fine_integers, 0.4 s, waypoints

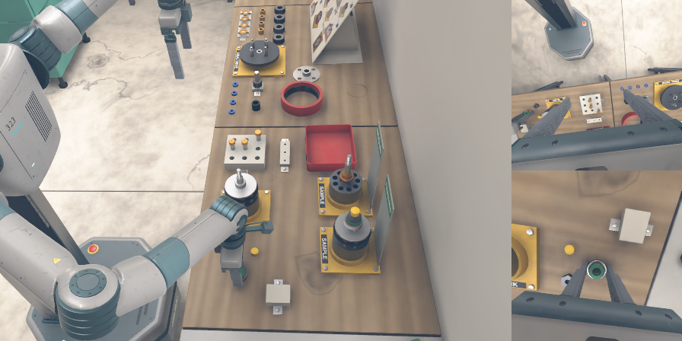R 638 -220 13, 0 0 -100, 0 -100 0, 45. L 475 263 338, 0 0 -100, 0 100 0, 128. Base. Camera 783 -798 1094, -8 65 -76, 100 5 -6
63781,-21974,1323,-31409,-12,2,4505,47515,26284,33803,23,-31400,-16,12800,0,0,0

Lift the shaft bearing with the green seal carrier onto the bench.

63785,-21932,1230,-31410,-11,0,6405,47532,26259,33798,23,-31407,-22,12800,-1,9,-2
